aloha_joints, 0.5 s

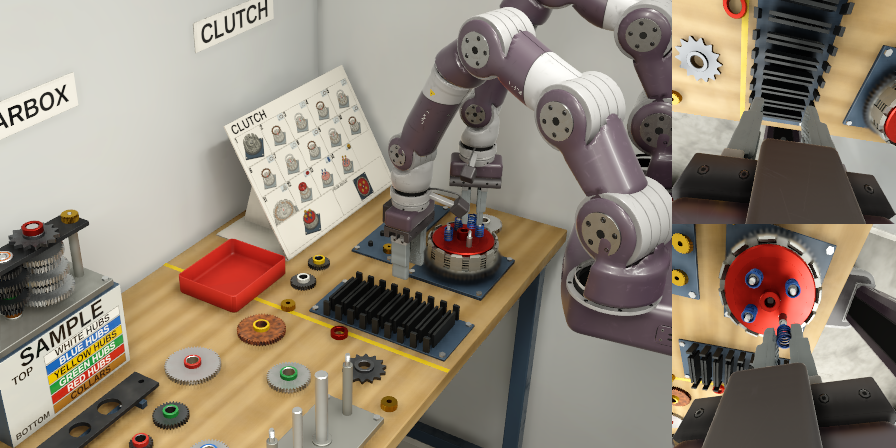R joints 0 18 36 108 0 17 73, 373 -190 141, 0 0 -100, -96 -30 0, 17. L joints -25 37 21 94 0 28 17, 427 14 135, -1 0 -100, -14 -99 0, 45. Torso joints 856. Base. Camera -35 1343 1019, 36 -79 -50, -91 -41 0
[-0.443, 0.644, 0.364, 1.643, 0.007, 0.496, 0.299, 0.48, 0.002, 0.317, 0.636, 1.889, -0.006, 0.301, 1.275, 0.18, 0.856, 0.000, 0.000, 0.000]

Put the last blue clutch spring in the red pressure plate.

[-0.443, 0.644, 0.364, 1.643, 0.007, 0.496, 0.298, 0.48, 0.000, 0.371, 0.668, 1.861, 0.010, 0.237, 1.262, 0.11, 0.856, 0.000, 0.000, 0.000]
